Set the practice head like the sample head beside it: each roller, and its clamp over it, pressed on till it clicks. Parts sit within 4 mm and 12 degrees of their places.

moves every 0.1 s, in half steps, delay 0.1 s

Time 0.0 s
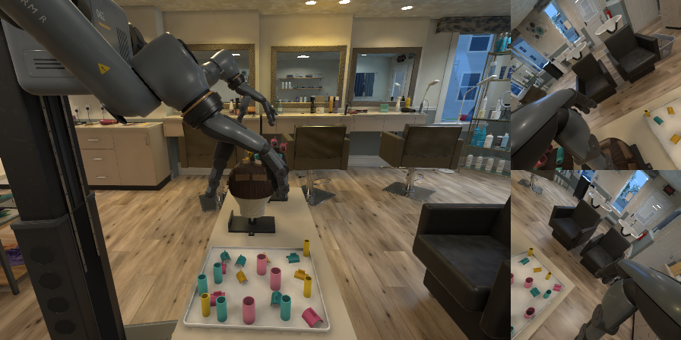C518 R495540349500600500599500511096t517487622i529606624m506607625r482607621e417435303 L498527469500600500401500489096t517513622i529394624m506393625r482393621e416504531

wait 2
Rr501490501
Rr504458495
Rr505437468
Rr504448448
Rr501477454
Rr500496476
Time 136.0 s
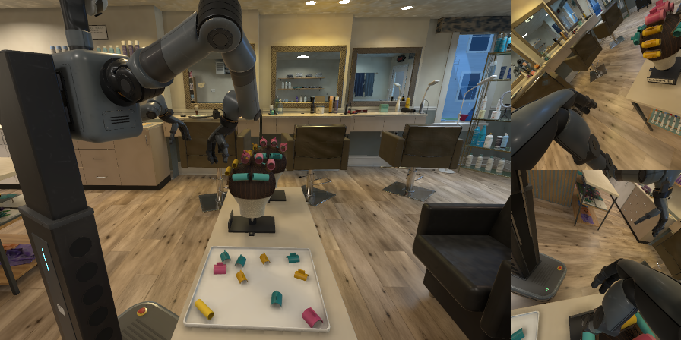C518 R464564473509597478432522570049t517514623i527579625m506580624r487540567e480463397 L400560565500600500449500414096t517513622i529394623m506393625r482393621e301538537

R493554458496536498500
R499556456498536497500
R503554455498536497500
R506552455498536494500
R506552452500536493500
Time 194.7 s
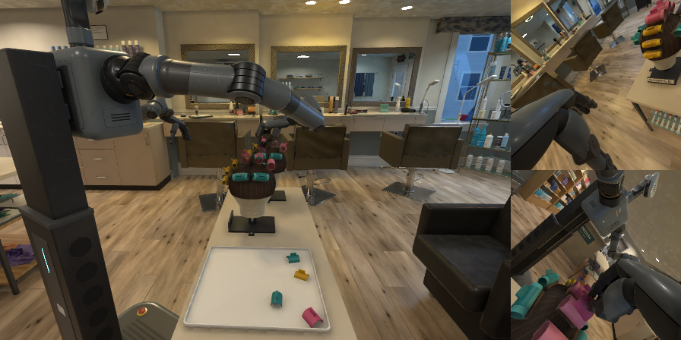C518 R507550491463589526407464494000t517538623i524556624m506551624r487542557e494496420 L401560565500600500449500414096t517513622i529394623m506393625r482393621e301537536

R500500497502500499500
hold
R498500501502498499500
R498500501502490493500
R498500501503482488500
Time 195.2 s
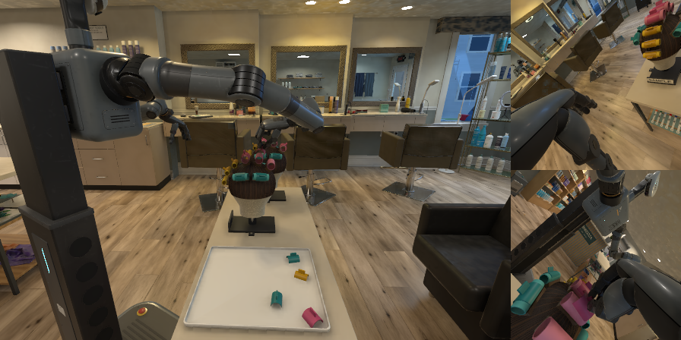C518 R507551491464589526407464493000t517538623i524556624m506551624r487542557e494497420 L401560565500600500449500414096t517513622i529394623m506393625r482393621e301537537

R496508501503484488500
R493518500502492493500
R493522500
R493524500500498500500
R494524499
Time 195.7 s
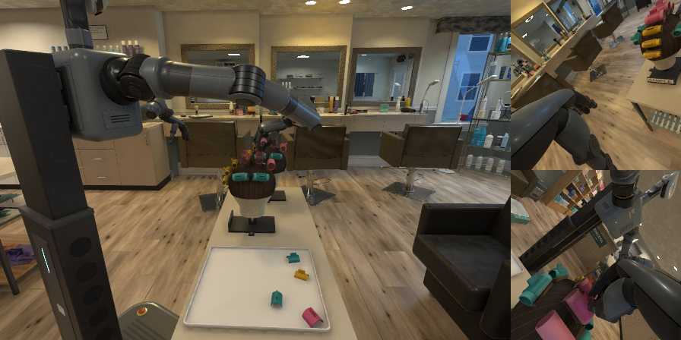C518 R506554491468591525406472483000t517538623i524556624m506551624r487542557e494497421 L400560565500600500449500414096t517513622i529394623m506393625r482393621e301537537

R496522498497500500500
R495528496496500501500
R494536495
R494538495496500501500
R495534496
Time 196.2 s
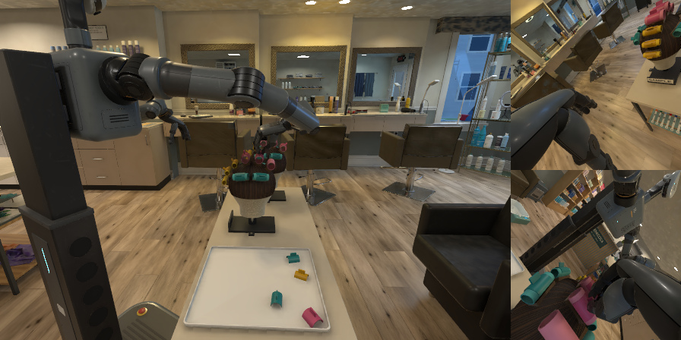C518 R505556491467591525406471482000t517537623i524554623m506550624r487542557e494498422 L400560565500600500449500414096t517513622i529394623m506393625r482393621e301537537

R498524497497500500500
R502510499499500498500
R503502500502500499500
R503496500
R503494500
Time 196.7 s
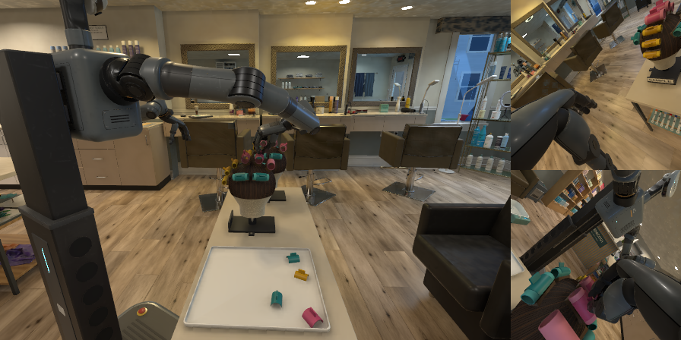C518 R505556492468591525406472482000t517538623i524555624m506551624r487542557e494498422 L400560565500600500449500414096t517513622i529394623m506393625r482393621e301537537

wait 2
R500496500t501509497i500496498m500495497
R502494499t499500500i500499500m500499500
R507476500t500499500i500501500m500501500
R514456499502500499500t500499500i500502500m500501500
R529454495509506498500t500498500i500502500m500503500
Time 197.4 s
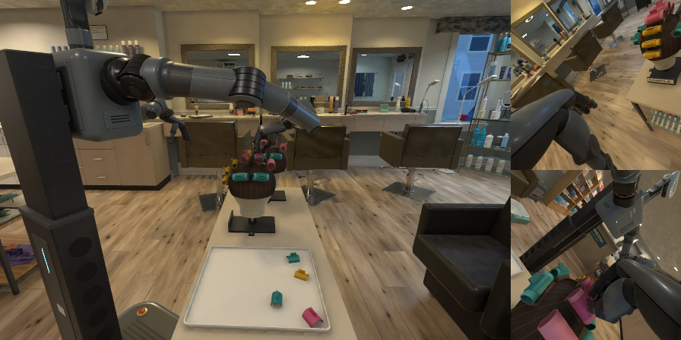C518 R506553492468591525406472482000t517537623i524556624m506552625r487542557e494496422 L401560565500600500449500414096t517513622i529394623m506393625r482393621e301537537

R542464493518514501500t500492500i501509501m500512500r500499504
R550488492521524504500t500487501i501514501m500517500r500498506
R548510494519528508500t500488500m500515499r500498507
R539524495516530511500i501506500m500509500r500499506
R533528497514534509500m500503500r500500504
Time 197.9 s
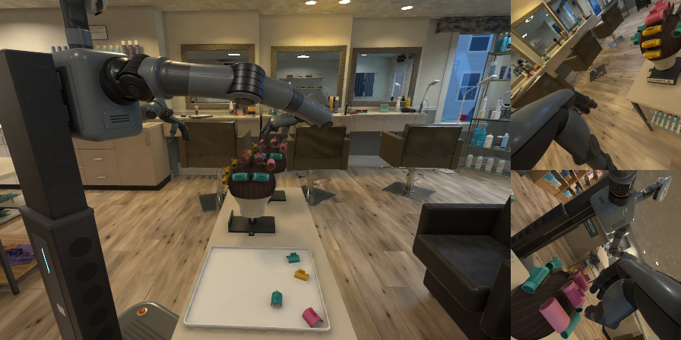C518 R517547491471586542405471494026t517526624i526569625m506568625r487540562e494497418 L400560565500600500449500414096t517513622i529394623m506393625r482393621e301537537

R528530497512534509500
R528534494509534508500
R526538491508536507500
R524540489506536508500
R525540486504534509500
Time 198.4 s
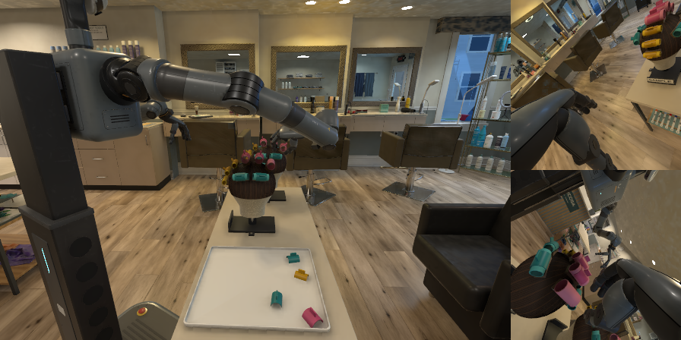C518 R526556490480578559410462521031t517523623i526571625m506571625r487540566e492502412 L400560565500600500449500414096t517513622i529394623m506393625r482393621e301537537

R524542482502536509500
R522544476500536507500
R521546469499536508500
R520546464497534510500
R521550459494534509500
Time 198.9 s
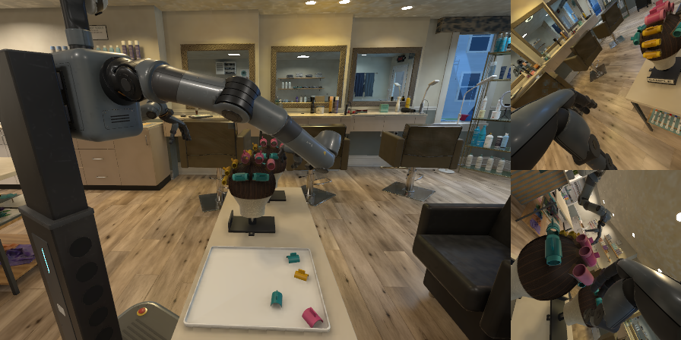C518 R534569483496577564428453551031t517523623i526571625m506571625r487540566e488506403 L400560565500600500449500414096t517513622i529394623m506393625r482393621e301537537

R522550456494534509500
R520550450496534511500
R518552444494534512500
R515552438493534513500
R512550430493534513500
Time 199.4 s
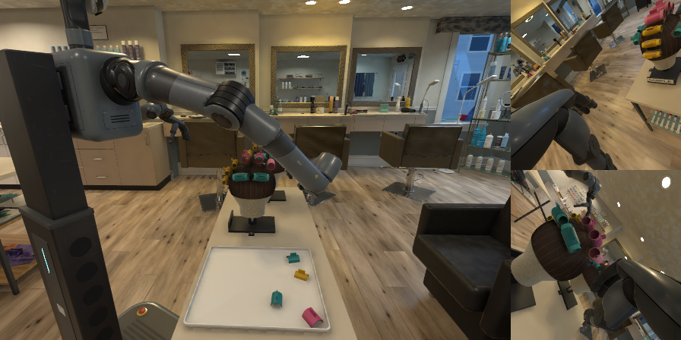C518 R540584469508580559454450574031t517523623i526571625m506571625r487540566e484509395 L401560565500600500449500414096t517513622i529394623m506393625r482393621e301537537

R510550424493534513500
R506548422494532515500
R505546421494532515500
R504544416494532515500
R502544413494532515500e481498479
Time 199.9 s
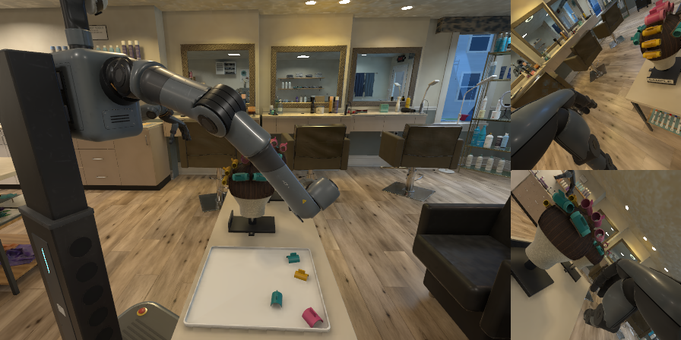C518 R542596450513585551483451585031t517523623i526571625m506571625r487540566e479511388 L401560565500600500449500414096t517513622i529394623m506393625r482393621e301537537

R499540413493534513500e485496477
R496536412493534513500
R492534413493534513500
R492530413493532513500
R492528413493532513500
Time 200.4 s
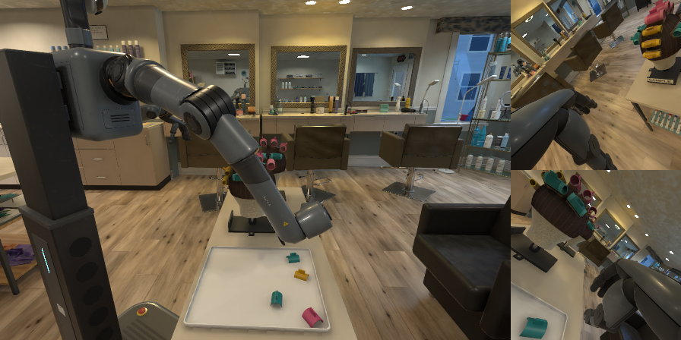C518 R542608423516590540522457588031t517523623i526571625m506571625r487540566e473511380 L400560565500600500449500414096t517513622i529394623m506393625r482393621e301537536

R490528414491534512500
R488524416490534510500
R486522415490534510500
R485520418490534510500
R487518417490534510500
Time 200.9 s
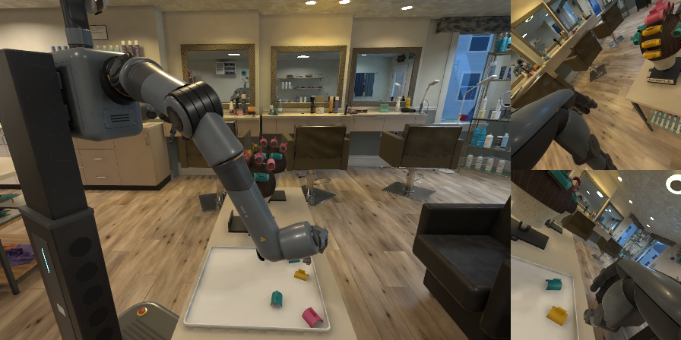C518 R539615401516594529550467580031t517523623i526571625m506571625r487540566e468509374 L401560565500600500449500414096t517513622i529394623m506393625r482393621e301537536

R489516420490534510500
R488518421489534508500
R487518424487532510500
R490520427487530510500
R495526444489522506500
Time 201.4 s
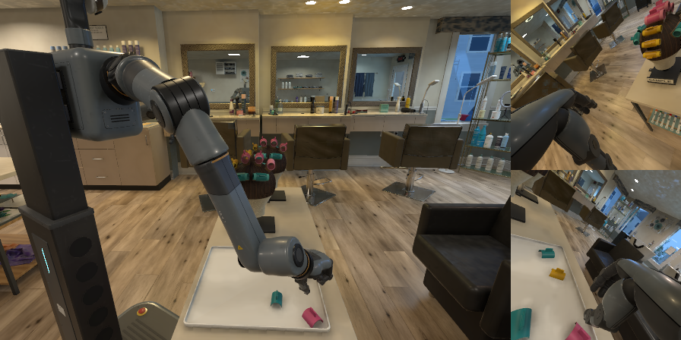C518 R536620378514598514576480562031t517523623i526571625m506571625r487540566e463506369 L401560565500600500449500414096t517513622i529394623m506393625r482393621e301537536

R496528465492514503500
R499518483497508502500
hold
hold
R498500501
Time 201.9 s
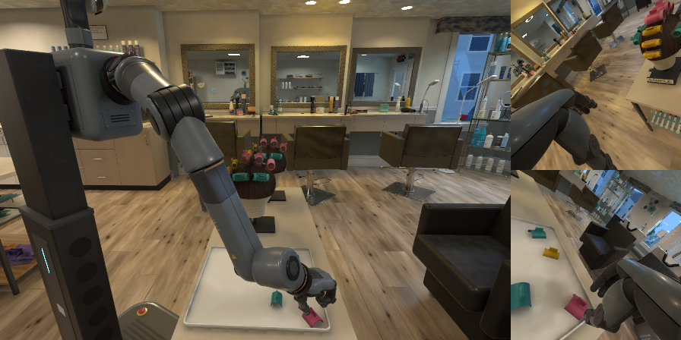C518 R535625369511599508584486553031t517523623i526571625m506571625r487540566e462510369 L401560565500600500449500414096t517513622i529394623m506393625r482393621e301537536

R500502503t500503500i500497500m500497500
R502514509t500505500i500495500m500495500
R501528514499500498500i500495500m500495500
R501532514t500504500i500495500m500495500
R501528512t500503500i500495500m500495500
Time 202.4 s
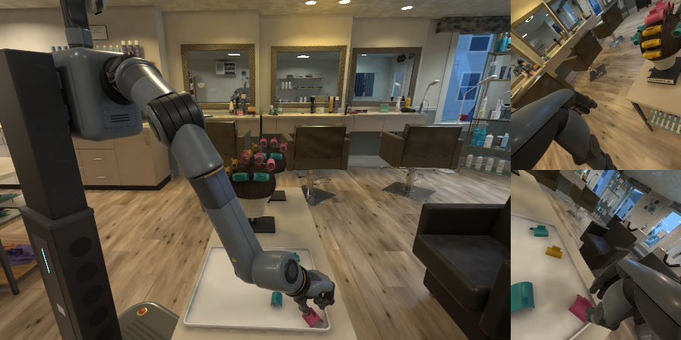C518 R535629371512599507584486553022t517527623i525566625m506566625r487540566e461513370 L401560565500600500449500414096t517513622i529394623m506393625r482393621e301537536

R500520507t500503500i500495500m500495500
R500512503t500503500i499495500m500495500
Rt500504500i499495500m500495500
Rt500504500i499494500m500495500
Rt500504500i499494500m500495500
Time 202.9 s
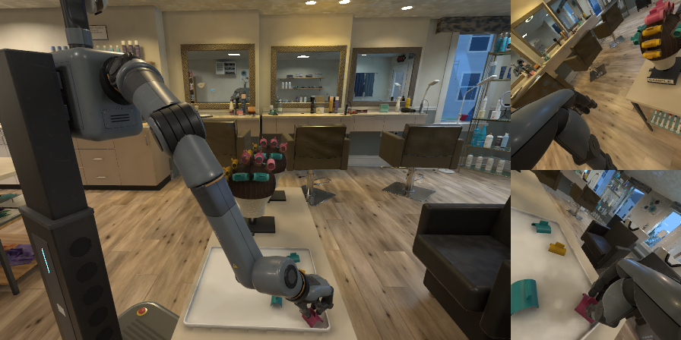C518 R536633372512599507584486553010t517532623i525558625m506558625r487540566e461518372 L401560565500600500449500414096t517513622i529394623m506393625r482393621e301537536

Rt500504500i499494500m500495500
Rt500504500m500495499
Rt500502500
Rt501506498i500495498m500497498
R500496500t501514495i499492496m500494497r500500497
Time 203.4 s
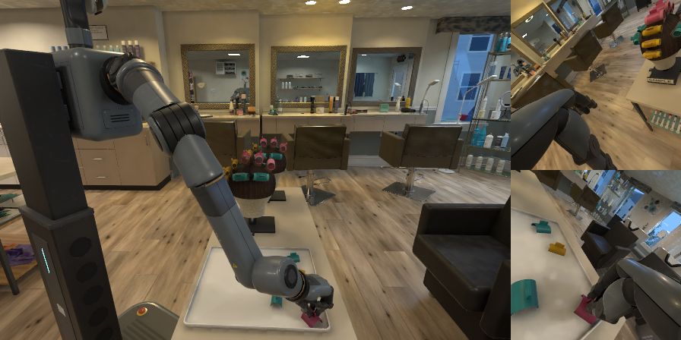C518 R536633372512599507584486553001t517535624i524552625m506553625r487540566e461518372 L400560565500600500449500414096t517513622i529394623m506393625r482393621e301537536

R500480500t502519492i499490495m500492495e507474492
R504460505501500502500r500500497e510452487
R513448527504504505500t502518493i499489496m500492496r500500497e517438489
R521446554504508512500r500500497
R528454577506512518500r500500497
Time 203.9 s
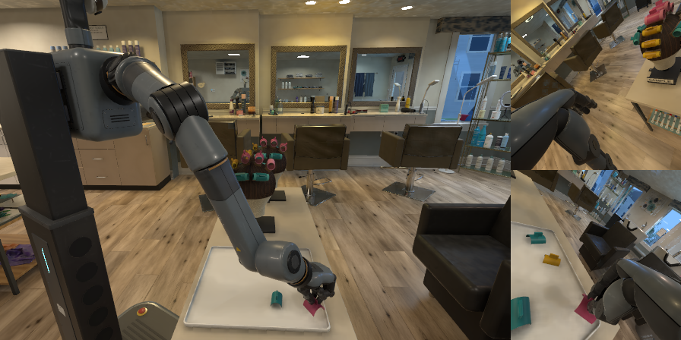C518 R538622378508599509586489550000t517537623i524552625m506552624r487540562e465505370 L400560565500600500449500414096t517513622i529394623m506393625r482393621e301537537

R534466590507514520500
R534472595507514520500r500501497
R533472596507516520500
R529474594506516518500
R527474595506516518500r500501499
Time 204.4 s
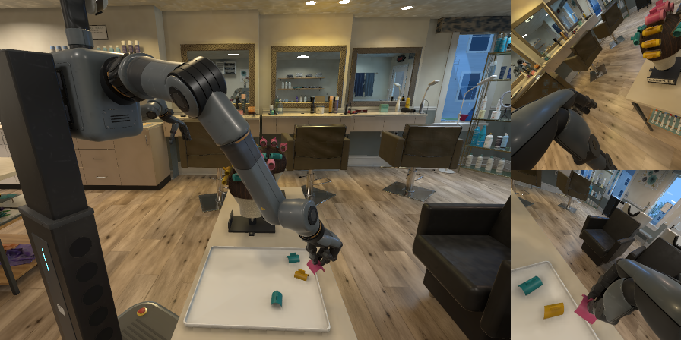C518 R545615402493599515593501537000t517537623i524552625m506552624r487541558e471498375 L401560565500600500449500414096t517513622i529394623m506393625r482393621e301537537

R526474596505516519500
R521472597505516519500e517508519
R518468597503516520500r500501499e515508519
R513466596502514519500
R508460597502514519500
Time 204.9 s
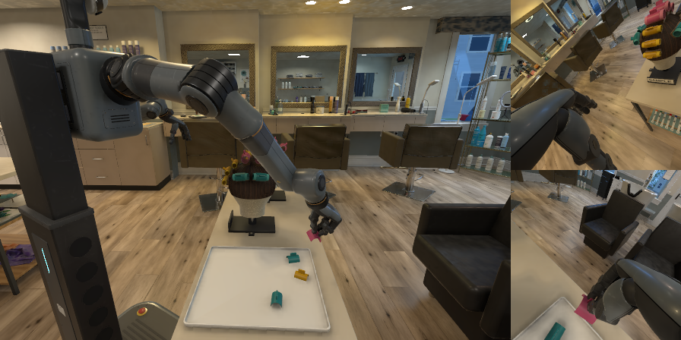C518 R550607429477595521596518523000t517537623i524552625m506552624r486542557e476499380 L401560565500600500449500414096t517513622i529394623m506393625r482393621e301537537

R504458595499514518500
R499456591499510518500
R494452590499508518500
R488444587496508518500
R483442583493506518500
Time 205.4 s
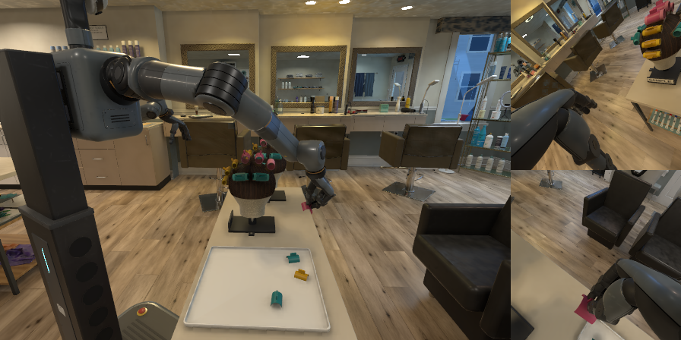C518 R549593457462589523592536512000t517537623i524552625m506552624r486543556e483499390 L401560565500600500449500414096t517513622i529394623m506393625r482393621e301537536

R477438578492504516500
R473434573492502516500
R469428569491502514500
R464428565490500513500
R461426560487496510500
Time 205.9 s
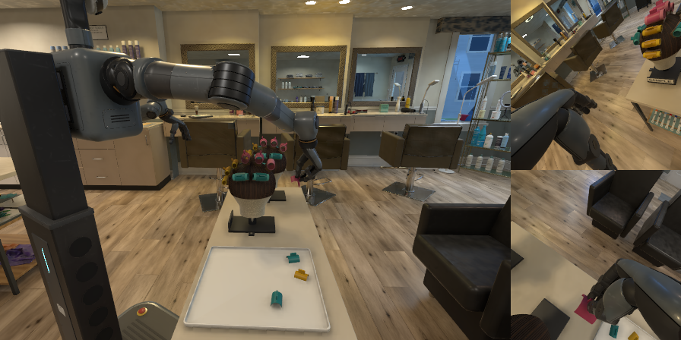C518 R541576475451585518587549506000t517537623i524552625m506552624r486543556e486498396 L401560565500600500449500414096t517513622i529394623m506393625r482393621e301537537

R457426558488494507500
R451434555488494504500
R449448552488494504500
R455476540490494503500
R464502525
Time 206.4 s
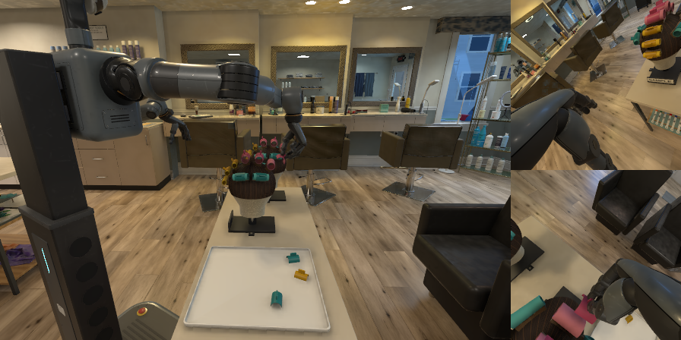C518 R527559490446584504584553504000t517537623i524552625m506552624r486543556e490497405 L400560565500600500449500414096t517513622i529394623m506393625r482393621e301537537

R478510511498500501500
hold
hold
hold
R494510499497504502500
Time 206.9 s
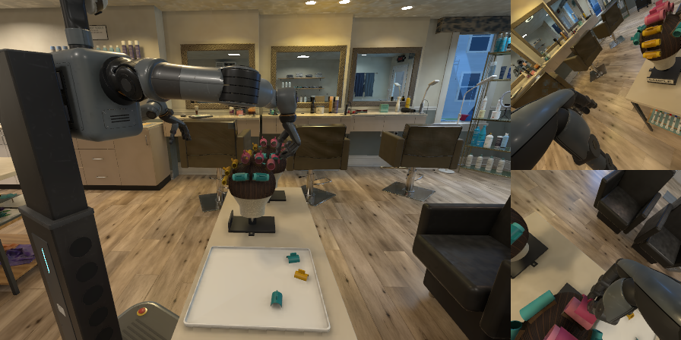C518 R524560492446584503584554503000t517537623i524552625m506552624r486543556e490498406 L401560565500600500449500414096t517513622i529394623m506393625r482393621e301537536

R489520498494508505500
R486522501498506504500
R484520499
R483518498498500501500t503518493i499488495m500493497
R482518499
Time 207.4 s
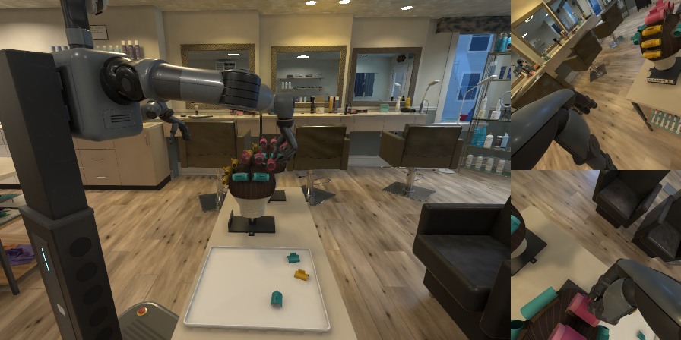C518 R521565492444583504583556499000t517537623i524552625m506552624r486543556e490500406 L401560565500600500449500414096t517513622i529394623m506393625r482393621e301537536

R476524498498500504500
R470532497498500507500t502518494i499489496m500492496
R472534496
R472532496
R482522496497498502500
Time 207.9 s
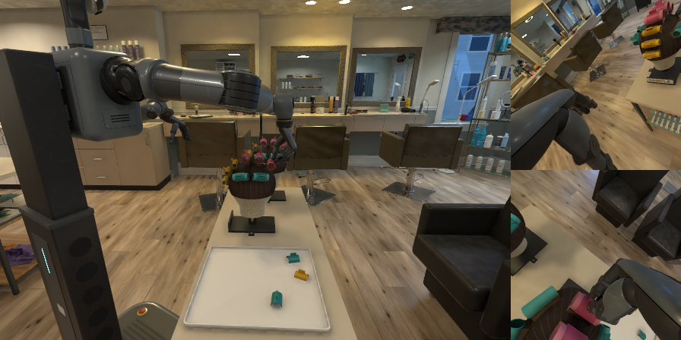C518 R521565492444582504582557498000t517537623i524552625m506553624r486543556e490500406 L401560565500600500448500414096t517513622i529394623m506393625r482393621e301537537

R493510498498500501500
R500502497499500498500
R504496499500500497500
R504496499
hold
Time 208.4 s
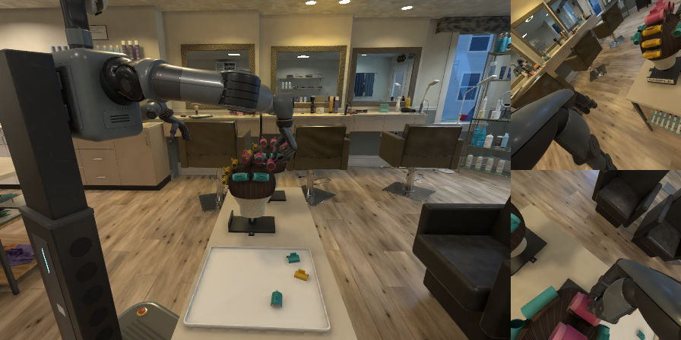C518 R521565492444583503583556498000t517537623i524552625m506552624r486543556e490500406 L400560565500600500449500414096t517513622i529394623m506393625r482393621e301537536

hold
R503498498t502514495i499492497m500494497
R506496498t501505499i500497499m500498499 L502502499
R516480498t500499500i500501500m500501500
R534466495502498499500t500499500i500501500m500501500
R552468483508488497500t500499500i500502500m500502500
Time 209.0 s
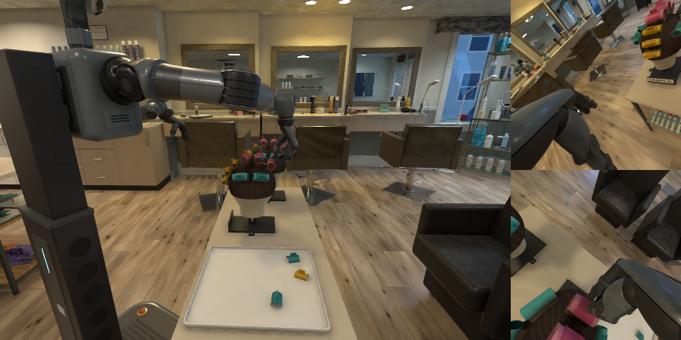C518 R525561491444583504583556499000t517536623i524552625m506553624r486543556e490499407 L401560565500600500449500414096t517513622i529394623m506393625r482393621e301537536

R559486468515478496500t500494500i501510500m500508500r500499504
R556512458518472494500t500488500i502516500m500513500r500499505
R549534452518468491500t500486500i502516499m500515500r500499505 L497498500
R542544453517468489500t500491500r500499505
R538548454514468489500t500497500m500506500r500499505
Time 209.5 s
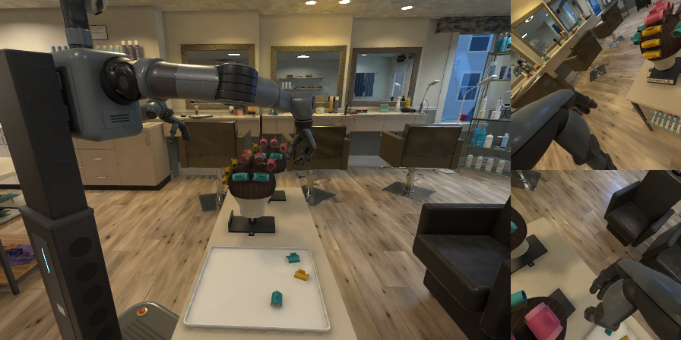C518 R538564481448585503583550526028t517524624i525568625m506567624r487541562e489497401 L401560565500600500449500414096t517513622i529394623m506393625r482393621e301537536

R534552452514468489500r500499504
R531552451514468489500
R526550452513466487500
R521552451512466486500e488518484
R516550452511468484500e488518484 L500500500
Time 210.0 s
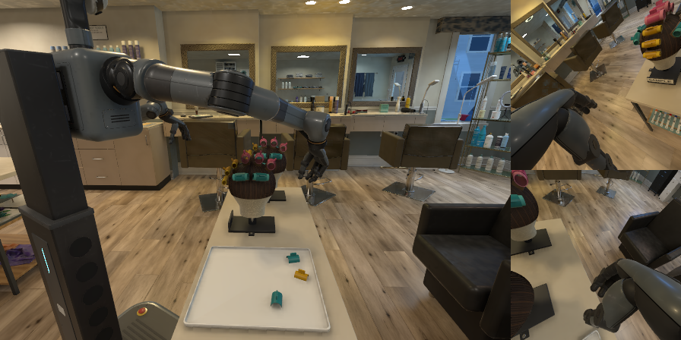C518 R548580467458591499573534560032t517523624i526571624m506571624r487540566e485502395 L400560565500600500449500414096t517513622i529394623m506393625r482393621e301537536

R512548453511468484500e489524486
R506548452511466484500
R502546453511466484500
R498546454508468484500
R493544455508468484500
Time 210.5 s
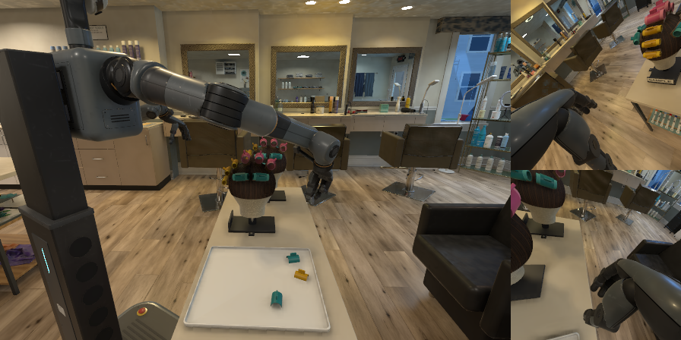C518 R550592455471596498556518581032t517523624i526571624m506571624r487540566e482508392 L400560565500600500449500414096t517513622i529394623m506393625r482393621e301537536

R488542458508468484500
R484540459507468482500
R482538461508466481500
R481536462508468481500
R478536464507468482500
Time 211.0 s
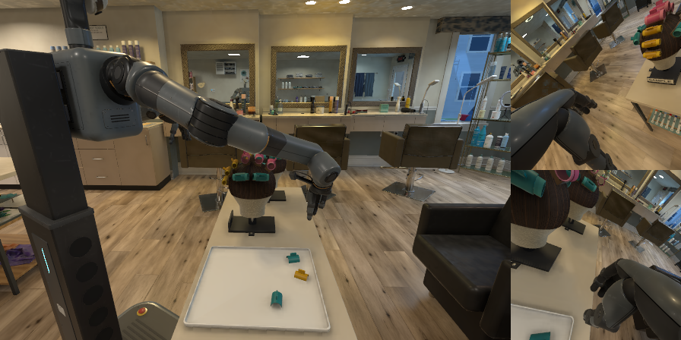C518 R547604443490600500528503596032t517523624i526571624m506571624r487540566e475518386 L400560565500600500449500414096t517513622i529394623m506393625r482393621e301537536

R476536465508468481500
R476534468508468481500
R474532469507470480500
R474532472507470480500
R472532473507470480500
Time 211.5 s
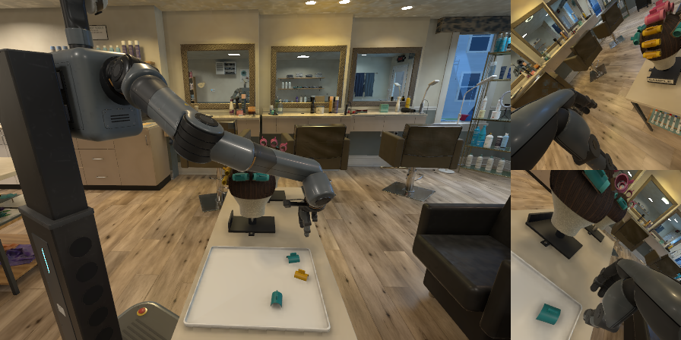C518 R541613435507600506501494600032t517523624i526571624m506571624r487540566e468524382 L400560565500600500449500414096t517513622i529394623m506393625r482393621e301537536

R474532479509470478500
R474534479510470480500
R476536485506478485500e485520504
R480534493504486489500e491514504
R488522497
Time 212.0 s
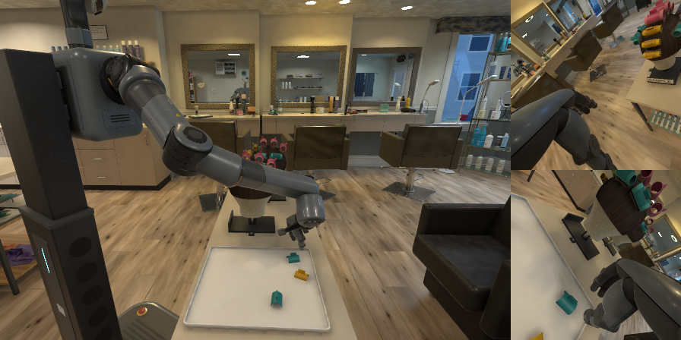C518 R534623430521596518474488596032t517523624i526571624m506571624r487540566e461532382 L400560565500600500449500414096t517513622i529394623m506393625r482393621e301537536

R496508498
hold
hold
R494516505t500503500i500499500m500498500
R488534507500498500500t500505500i500496500m500496500
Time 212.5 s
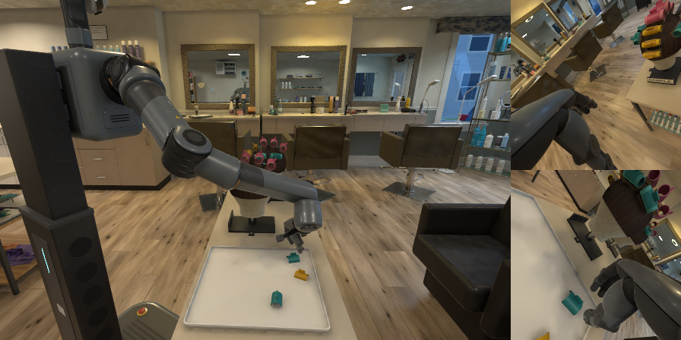C518 R534624430522596518473488596032t517523624i526571624m506571624r487540566e461533382 L400560565500600500449500414096t517513622i529394623m506393625r482393621e301537536

R488538507t500505500m500496500
R491532504t500505500i500496500m500496500
R494522502t500504500i500496500m500496500
R497512500t500504500i500496500m500496500
R498504501t500504500i500496500m500496500
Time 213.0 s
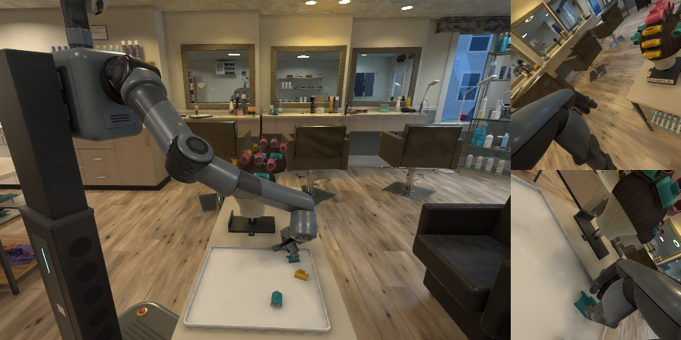C518 R531633431522596518472488595019t517530624i525565624m506565624r487540566e461537387 L400560565500600500449500414096t517513622i529394623m506393625r482393621e301537536

Rt500504500i500496500m500496500
Rt500504500i500496500m500496500
Rt500504500i500496500m500496500
Rt500504500i500496500m500495500
Rt500504500i500496500m500495500
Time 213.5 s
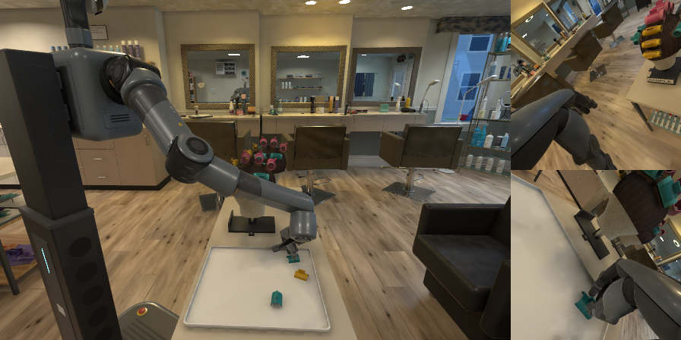C518 R531633431522596518472488595006t517536624i525559624m506558624r487540566e461538387 L400560565500600500449500414096t517513622i529394623m506393625r482393621e301537536

Rt500504500i500496500m500495500
R500496500t500505500i500496500m500495500
R500478500t500503499i500499500m500499500
R501456502498500504500t501511496i500496498m500496497r500500498
R499432508494498515500t502518492i499492496m500493495r500500497
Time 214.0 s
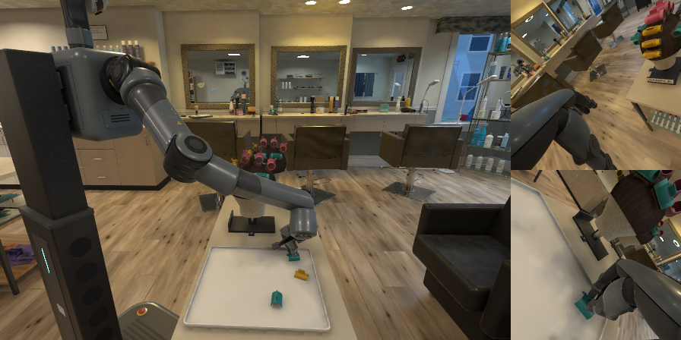C518 R531628431520596518472488595000t517539624i524556625m506555625r487540566e460535384 L401560565500600500449500414096t517513622i529394623m506393625r482393621e301537536

R497414520489498526500t502519492i499491496m500492495e530442477
R496404531484496532500i499490497m500491496r500500497e540434487
R495400536481496532500r500500497e546436498
R496402541482496529500i499490496e543442507
R497402545482496526500r500500497e542446516
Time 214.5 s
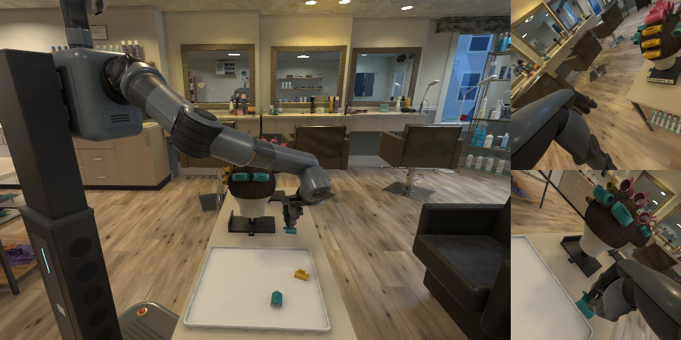C518 R529603439494600503472496596000t517540623i524556625m506554624r487540561e471518381 L401560565500600500449500414096t517513622i529394623m506393625r482393621e301537536

R498404550483496523500e541452524
R497404552483494521500e540454530
R497406555482494516500r500501498
R499410558481496515500
R497412562481496512500
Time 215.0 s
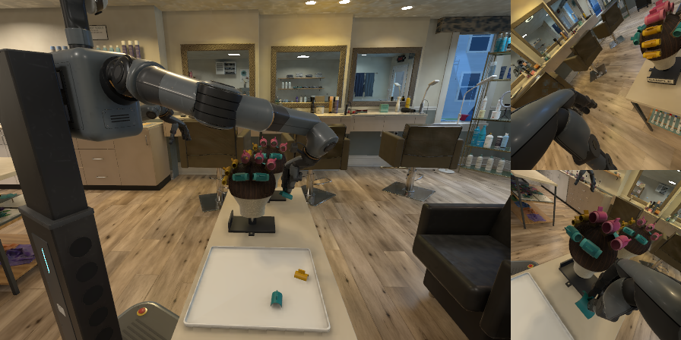C518 R528579451478597486467506594000t517540623i524556624m506554624r487541558e479507387 L400560565500600500449500414096t517513622i529394623m506393625r482393621e301537536

R497414568483494508500r500501499
R493420570482494503500
R490424576483494501500
R483432583482494496500
R476440591481494495500
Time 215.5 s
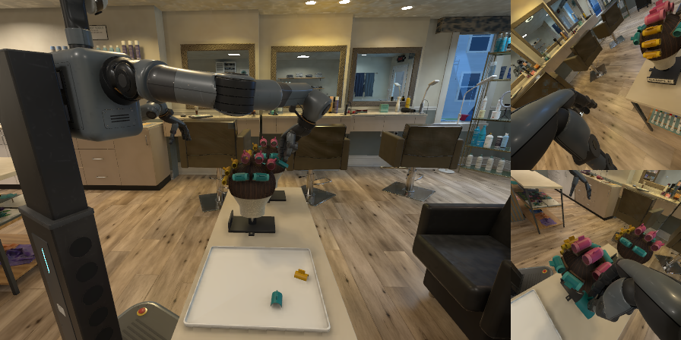C518 R525556470476592468462521590000t517540623i524556624m506554624r487542557e487502400 L400560565500600500449500414096t517513622i529394623m506393625r482393621e301537536

R472450595481494492500
R464458598483494488500
R457470598485494484500
R448480597483494481500
R442492595482492476500
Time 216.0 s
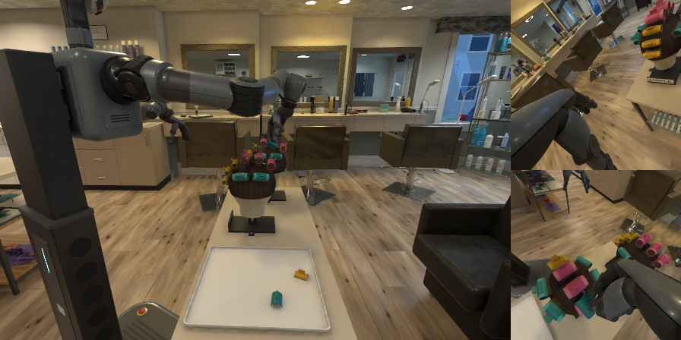C518 R514544498490586449461544581000t517540623i524556624m506554624r487542557e493504425 L401560565500600500449500414096t517513622i529394623m506393625r482393621e301537536

R436504591482490473500
R432516585484490472500
R430524576484490469500e489508578
R430536563483490468500e489494568
R435544550486490468500e486500561
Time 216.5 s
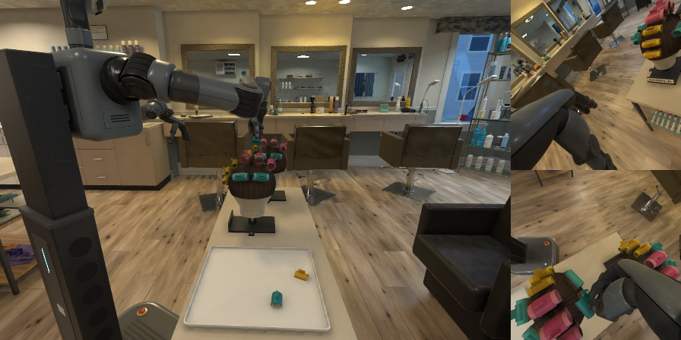C518 R497549520518574436471567568000t517540623i524556624m506554624r487542557e491506447 L400560565500600500449500414096t517513622i529394623m506393625r482393621e301537536

R441554535487488467500e482514552
R447564520489488468500
R455568507489488468500
R464568495488490471500
R476560488494494482500
